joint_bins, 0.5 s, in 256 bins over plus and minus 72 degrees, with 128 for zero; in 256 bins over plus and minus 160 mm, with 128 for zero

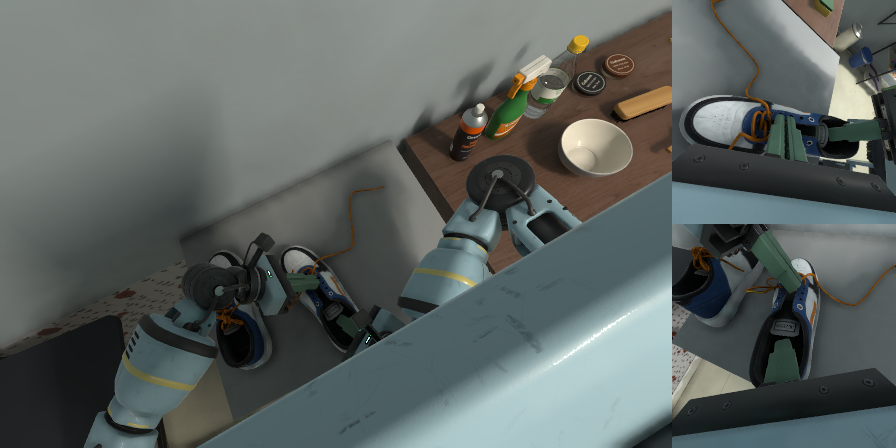R joints 94 20 -102 138 -159 97 96, 362 -8 89, 65 25 -72, 35 -94 0, 0. L joints 97 28 -85 88 -66 64 -34, 467 0 96, -29 -62 -73, -94 3 35, 2. Torso joints 440. Base. Camera 307 -37 744, 33 -11 -94, -59 -80 -11

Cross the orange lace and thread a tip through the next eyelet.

128 128 128 128 128 128 128 0 132 124 125 125 126 135 131 0 128 128 128 128
